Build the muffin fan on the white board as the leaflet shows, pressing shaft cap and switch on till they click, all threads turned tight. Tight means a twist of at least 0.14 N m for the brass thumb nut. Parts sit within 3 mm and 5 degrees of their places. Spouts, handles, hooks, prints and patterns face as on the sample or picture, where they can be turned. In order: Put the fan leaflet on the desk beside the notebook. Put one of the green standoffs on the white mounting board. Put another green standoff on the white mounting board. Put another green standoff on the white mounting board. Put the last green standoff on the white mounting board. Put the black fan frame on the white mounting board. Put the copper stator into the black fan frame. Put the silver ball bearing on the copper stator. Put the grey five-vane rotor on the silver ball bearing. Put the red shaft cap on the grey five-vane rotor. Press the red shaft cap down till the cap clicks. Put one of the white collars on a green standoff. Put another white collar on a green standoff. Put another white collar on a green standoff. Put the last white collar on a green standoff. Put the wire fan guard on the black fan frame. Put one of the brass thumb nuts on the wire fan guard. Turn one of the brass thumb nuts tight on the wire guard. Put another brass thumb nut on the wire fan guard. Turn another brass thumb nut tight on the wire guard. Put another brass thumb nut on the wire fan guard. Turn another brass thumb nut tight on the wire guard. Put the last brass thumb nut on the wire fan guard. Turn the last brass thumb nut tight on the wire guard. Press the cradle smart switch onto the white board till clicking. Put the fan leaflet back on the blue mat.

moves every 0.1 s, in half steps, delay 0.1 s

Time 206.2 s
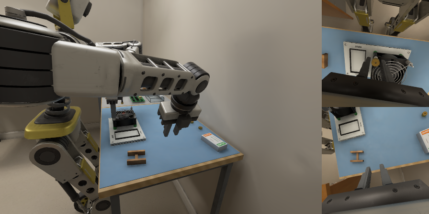C521 R513563360485591538593501536026e465504296 L447577419500600500464500593028e462498485

L500500500500392500500
L500500500500392500500
L500500500500390500500
L500500500500390500500
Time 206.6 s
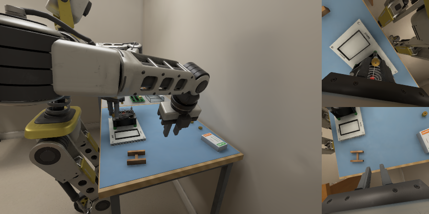C521 R513563360485591538593501536026e465503296 L447577419500600500408500539028e462500486

L500500500500390500500
L500502500500390500500
L500500500500392500500
L500500500500392500500e498514501
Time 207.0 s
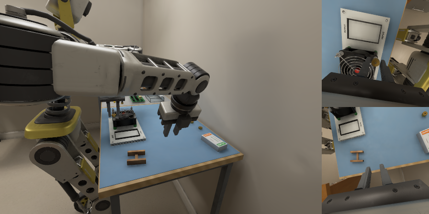C521 R513563360485591538593501536026e465503296 L447577419500600500408500461028e462504487

L500500500500390500500
L500500500500390500500
L500500500500390500500
L500500500500392500500
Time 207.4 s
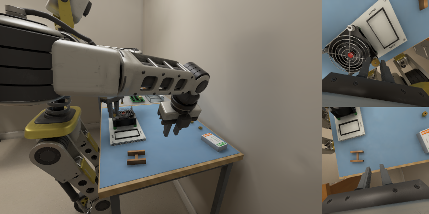C521 R513563360485591538593501536026e465503296 L447577419500600500464500407028e461508489

L500500500500392500500e497518503
L500500500500390500500
L500500500500390500500
L500500500501390502500
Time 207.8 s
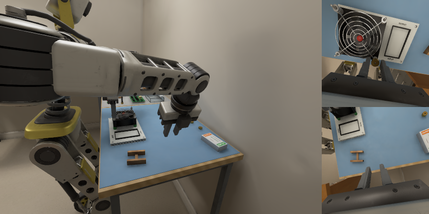C521 R513563360485591538593501536026e465503296 L447577419500600500543500409028e461513489

L500500500501398502500
L499500498500436500500
hold
L500500500500496500500
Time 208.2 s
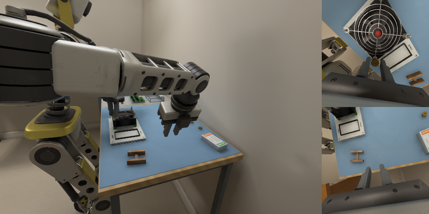C521 R513563360485591538593501536026e465503296 L447577419500600500586500448028e459518490

L500500500500500500472
hold
hold
hold
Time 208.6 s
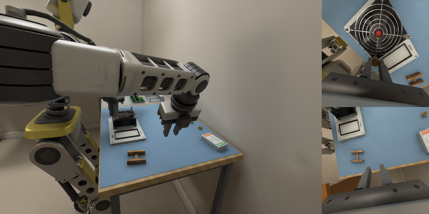C521 R513563360485591538593501536026e465503296 L447577419500600500586500448019e459518490

L500500500500508500500
L500500500500546500500e505480496
L500500500500588500500
L500500500500608500500
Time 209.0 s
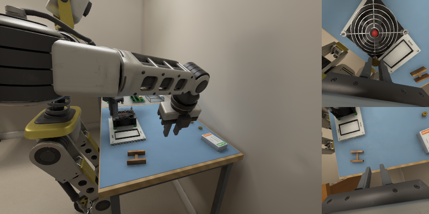C521 R513563360485591538593501536026e465503296 L447577419500600500564500424019e460514490

L500500500500612500500
L500500500500614500500
L500500500500614500500
L500500500500614500500
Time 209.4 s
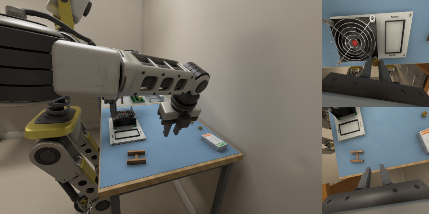C521 R513563360485591538593501536026e465503296 L447577419500600500498500400019e461511489

L500500500500614500500
L500500500500614500500e504474494
L500500500500614500500
L500500500500614500500
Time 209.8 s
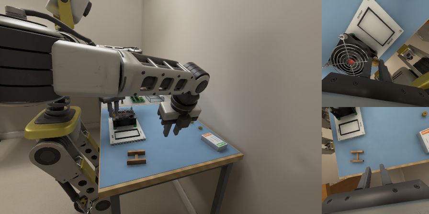C521 R513563360485591538593501536026e465503296 L447577419500600500424500435019e462506488

L500500500500612500500
L500500500498612501500
L500500500498614501500
L501500502500614500500e501478497
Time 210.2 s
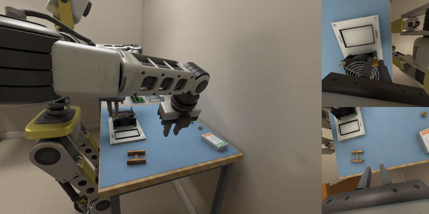C521 R513563360485591538593501536026e465504296 L447577419500600500401500512019e462503487

L501500502500614500500
L501500502500614500500
L501500502500614500500
L500500500500612500500
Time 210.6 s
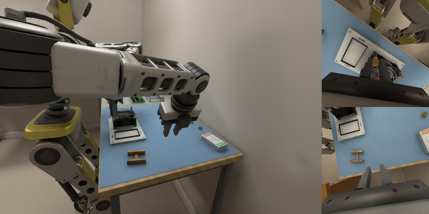C521 R513563360485591538593501536026e465504296 L447577419500600500451500587019e462498485

L502500499500612500500e501484491
L502500499500614500500
L502500499500614500500
L502500499500614500500
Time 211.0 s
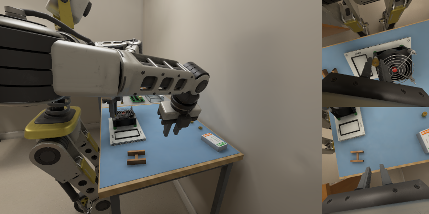C521 R513563360485591538593500536026e465504296 L447577419500600500521500598019e462496484

L502500499500614500500
L502500499500614500500e500484496
L502500499500614500500
L502500499500612500500
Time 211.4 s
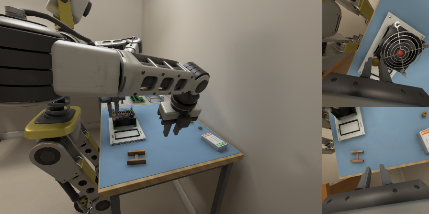C521 R513563360485591538593500536026e465503296 L447577419500600500587500550019e462493483

L502500499500606500500
L502500499500568500500
hold
L500500500500504500500
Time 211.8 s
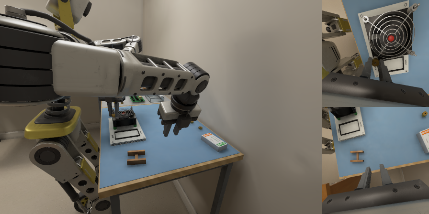C521 R513563360485591538593501536026e465503296 L447577419500600500600500491019e462491482

hold
L500500500500500500510
L500500500500498500509
L500500500500492500500
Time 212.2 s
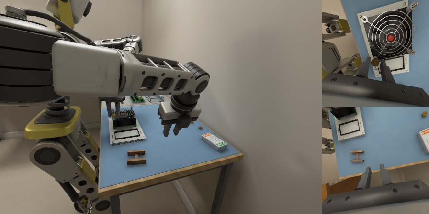C521 R513563360485591538593501536026e465503296 L447577419500600500600500491029e462491482

L500500500500454500500
L500500500500412500500e500504500
L500500500500390500500
L500500500500388500500
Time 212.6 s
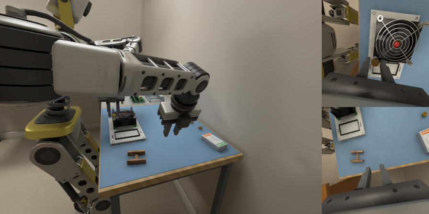C521 R513563360485591538593501536026e465503296 L447577419500600500594500533028e462492483

L500500500500388500500
L500500500500386500500
L500500500500386500500
L500500500500386500500
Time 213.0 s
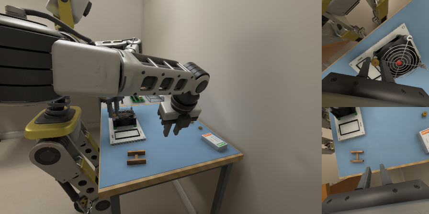C521 R513563360485591538593501536026e465503296 L447577419500600500539500592028e462495484

L500502500500388500500e500512504
L500500500500388500500
L500500500500386500500
L500500500500386500500
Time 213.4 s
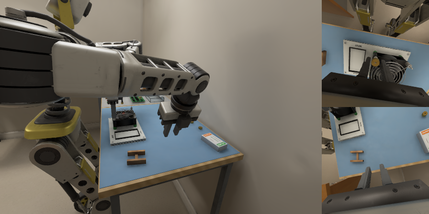C521 R513563360485591538593501536026e465504296 L447577419500600500458500591028e462497485

L500500500500386500500
L500500500500386500500
L500500500500388500500e499512503
L500500500500388500500
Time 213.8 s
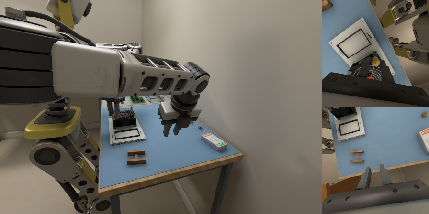C521 R513563360485591538593501536026e465504296 L447577419500600500402500520028e462502487

L500500500500386500500
L500500500500386500500
L500500500502388499500
L500500500500388500500
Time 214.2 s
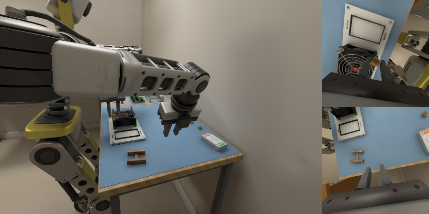C521 R513563360485591538593501536026e465504296 L447577419500600500419500441028e462506488

L500500500500386500500e498516505
L500500500500386500500
L499500498500388500500
L500500500500388500500
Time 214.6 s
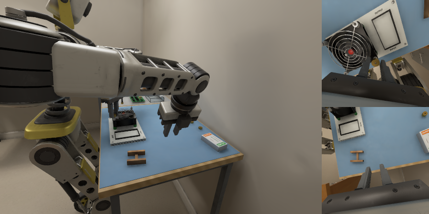C521 R513563360485591538593501536026e465504296 L447577419500600500489500401028e461510489

L500502500500386500500
L500500500500386500500
L500500500500386500500e496520500
L500500500501394502500
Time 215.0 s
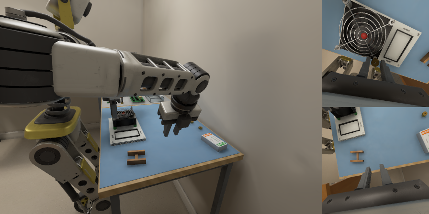C521 R513563360485591538593501536026e465504296 L447577419500600499558499418028e460514490

L500500500501434502500
L500500500500476500500
hold
L500500500500500500472
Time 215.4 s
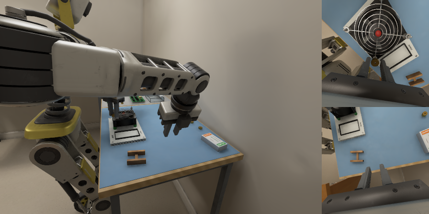C521 R513563360485591538593501536026e465503296 L447577419500600500585500448028e460517490

hold
hold
hold
L500500500500508500500
L500500500500546500500
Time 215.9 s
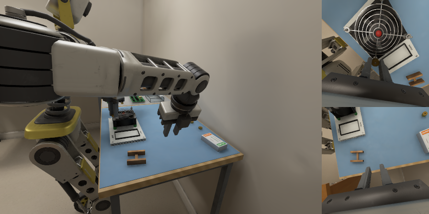C521 R513563360485591538593501536026e465503296 L447577419500600500585500448020e460517490

L500500500500588500500
L500500500500608500500
L500500500500612500500
L500500500500614500500e506470493
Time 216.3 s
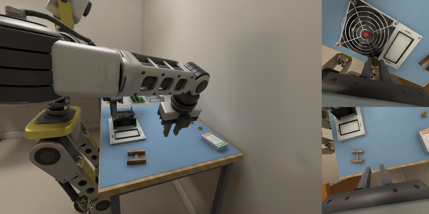C521 R513563360485591538593501536026e465503296 L447577419500600500538500407020e461513489

L500500500500614500500
L500500500500614500500
L500500500500614500500
L500500500498614501500
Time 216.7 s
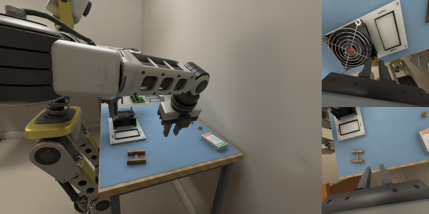C521 R513563360485591538593501536026e465503296 L447577419500600500466500406020e461508488

L500500500498614501500
L500500500498614501500
L500500500500612500500e502476495
L500500500500612500500
